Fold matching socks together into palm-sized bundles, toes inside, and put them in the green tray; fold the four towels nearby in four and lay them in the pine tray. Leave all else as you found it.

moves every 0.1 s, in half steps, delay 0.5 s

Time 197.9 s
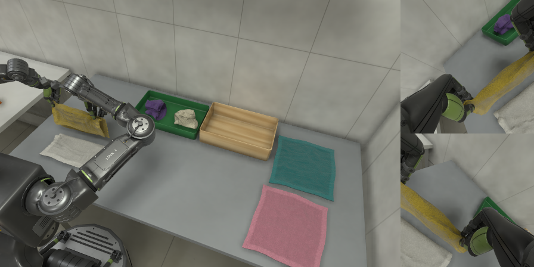C548 R396707457497599483521517596002t515529625i521547624m502547625r487547621l472549609e458671401 L348705472493598484460483410000t516467624i521452625m503455624r487453622l472451609e267670443

R502534499488500503500 L502536501489500505500
R505532509488500503500 L505534509489500505500
R507528519488498503500 L507528519491500505500
R510524526492498502500 L510522526493500504500
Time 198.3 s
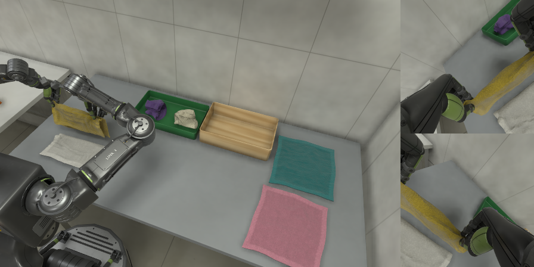C548 R396707457497599483521517596002t515529625i521547624m502547625r487547621l472549609e458671401 L348705472493598484460483410000t516467624i521452625m503455624r487453622l472451609e267670443

R510522528494500500500 L510522528495500504500
R512522528494500500500 L510524526494500502500
R510522526494500502500 L510524526494500502500
R510524526494500502500 L510524526495500504500
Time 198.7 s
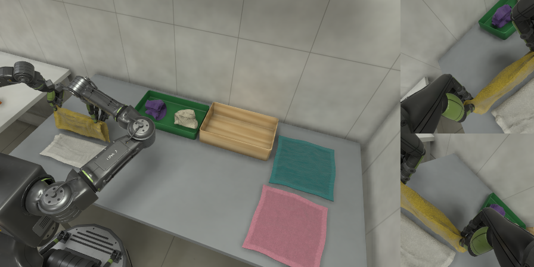C548 R396714457494597475521525594002t515529625i521547624m502547625r487547621l472549609e457675402 L348712473490597477460474412000t516467624i521452625m503455624r487453622l472451609e269673445

R509526524496500501500 L509526524497500503500
R511526524496500501500 L507526525496500501500
R511526524494500502500 L509526524496500501500
R510526526494500502500 L509526524497500503500
